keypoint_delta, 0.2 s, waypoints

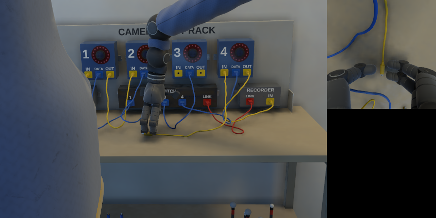R -55 477 1257, -12 99 -1, -18 -3 -98, 23, tips 0 -24 159, 15 22 160, -15 22 160. Camera 1294, -1 30 95, 100 3 0

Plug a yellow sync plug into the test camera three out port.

R500506500501500505498500496t500500500i500500500m500500500
